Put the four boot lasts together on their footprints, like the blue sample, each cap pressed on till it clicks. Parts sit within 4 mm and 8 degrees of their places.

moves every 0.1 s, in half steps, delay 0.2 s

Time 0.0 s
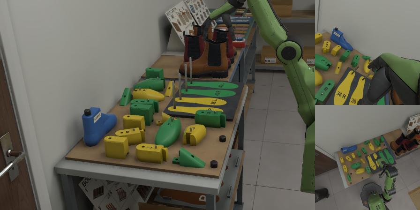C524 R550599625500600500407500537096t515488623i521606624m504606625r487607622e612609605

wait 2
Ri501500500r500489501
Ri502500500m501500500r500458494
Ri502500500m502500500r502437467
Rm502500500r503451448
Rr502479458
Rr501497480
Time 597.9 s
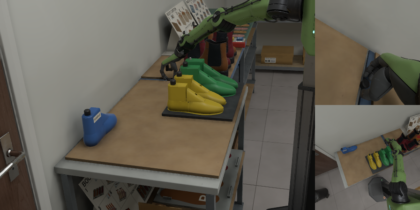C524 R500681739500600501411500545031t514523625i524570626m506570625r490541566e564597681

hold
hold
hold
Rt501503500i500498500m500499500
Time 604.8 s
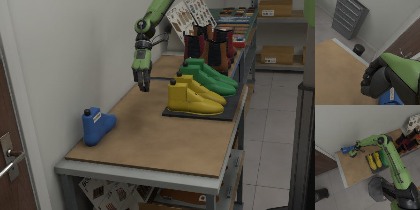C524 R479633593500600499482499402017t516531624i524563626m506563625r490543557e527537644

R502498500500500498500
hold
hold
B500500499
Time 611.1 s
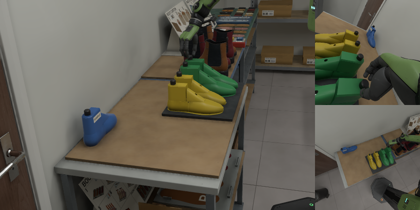C524 R527639711501600497426498432029t515525625i524569626m506569625r490540566e595543722

hold
hold
R500498500
hold
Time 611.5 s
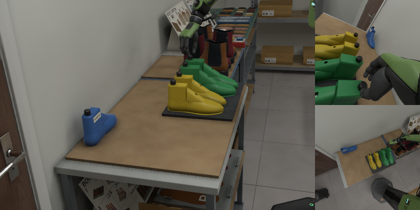C524 R527638711501600497426498432029t515525625i524569626m506569625r490540566e595542722

hold
R500490500e500490500
R500484500e500484500
R502486500e500484500
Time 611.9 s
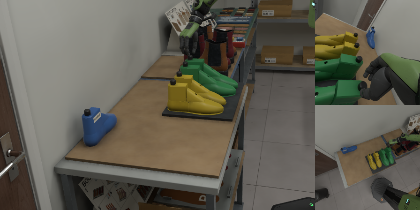C524 R527637711501600497426498432029t515525625i524569626m506569625r490540566e595542722

hold
hold
hold
hold
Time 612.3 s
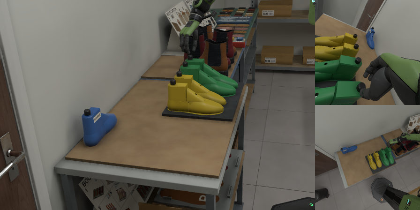C524 R527635711501600497426498432029t515525625i524569626m506569625r490540566e595540722

hold
R495502497504500501500
R493504495507500503500
R495504497
hold
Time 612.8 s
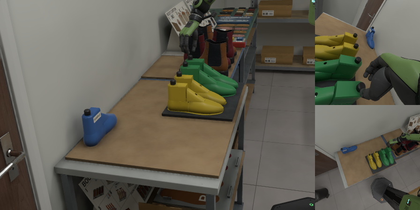C524 R526636711500600499426499432029t515525625i524569626m506569625r490540566e595539721

hold
Rt500505500i500494500m500496500
Rt500512500i500493500m500488500
R500500498i500493499m500489500
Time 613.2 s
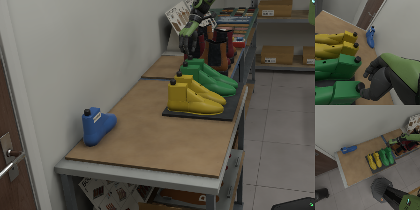C524 R526636711500600500426500432027t515526625i524568626m506568625r490540566e595539721

Rt500505500i500493500m500495500
Rt500504498i500496499m500498499
Rt501513495i499492497m500494497r500500498
Rt500504499i499497499m500498499r500499500
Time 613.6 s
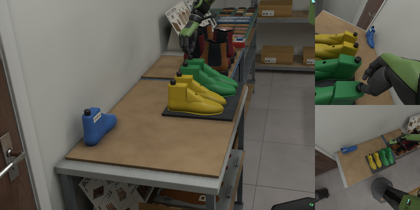C524 R526636711500600500426500432008t515536624i524559626m506558625r490540566e595539721

Rt501509498i499495499m499496499r500500498
Rt502513495i499493498m499494498r500500497
Rt502514494i499493497m499493497
Rt499491503i501503501m501504502r500500503
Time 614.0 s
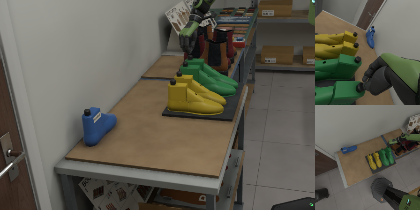C524 R526636711500600500426500432000t516545622i523554624m506553623r490540563e595539721

R500502500
R500510500i500503501e500510500
R500524500e500524500
R500534500e498534498
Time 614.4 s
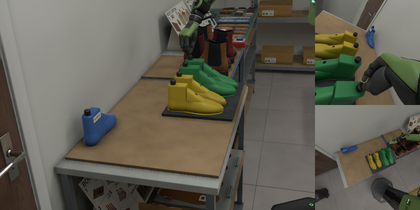C524 R526637711500600500426500432004t515537624i524556625m507557625r490540566e595540721

R500534500e498534498
R502528500e500524500
hold
hold
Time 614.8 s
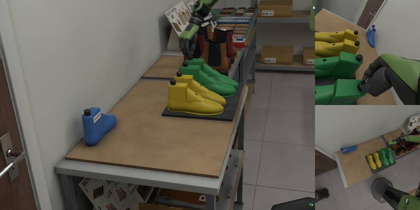C524 R526639711499600501426500432006t514536624i523557625m507557625r490540566e594545721

hold
R504528501t500503500
hold
R505522503e512506510
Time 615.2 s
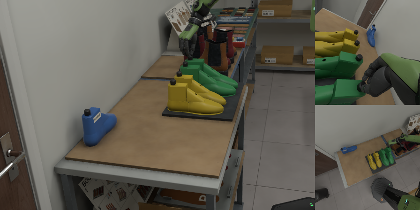C524 R526639711500600501426500432008t515534625i523557625m507557625r490540566e593545720

R505510503t500504499e514494509
R505496503t499505499e514482509
R504488501e512478508
R506488499e507486505
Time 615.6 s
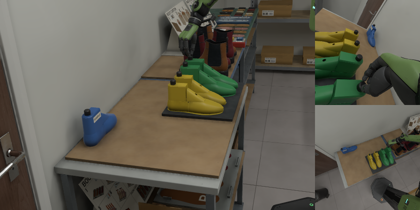C524 R526639711501600500426501432006t516536624i523557625m507557625r490540566e594543720

Rt500499500
hold
hold
hold
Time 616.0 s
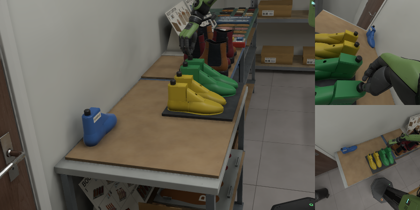C524 R526637711500600500427500432005t515538624i523557625m507557625r490540566e595541721

Rt500495500i500504500m500504500
Rt500487500i500512500m500512500
hold
hold
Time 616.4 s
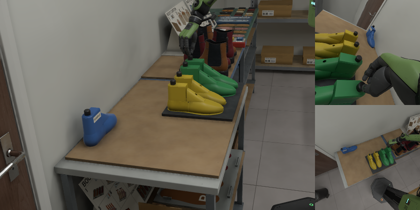C524 R526638711500600500427500432015t515532624i523562625m507562625r490540566e595541721

hold
hold
hold
hold
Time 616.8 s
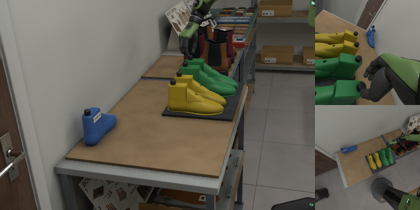C524 R526637711500600500426500432030t515524624i524569625m507569625r490540566e595541721

hold
R500496498
R500492500e500490500
R500490500e500488500
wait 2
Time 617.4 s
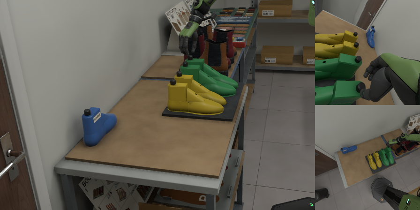C524 R526636711500600500426500432030t515524624i524569625m507569625r490540566e595539721

hold
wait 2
R502502500502500500500
hold
hold
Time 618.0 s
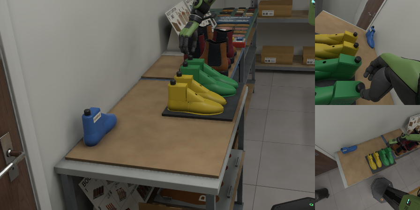C524 R526636711500600500426500432030t515524624i524569625m507569625r490540566e595539721

hold
R500504500
R500516500e500516500
R500528498e500530500
R500532500e500534500
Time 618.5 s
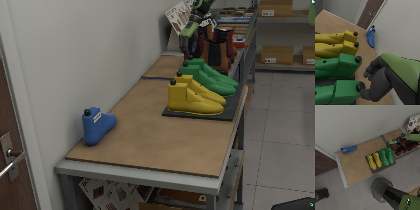C524 R526637711500600501426500432030t515524624i524569625m507569625r490540566e595541721

R498524500e500524500
hold
hold
hold
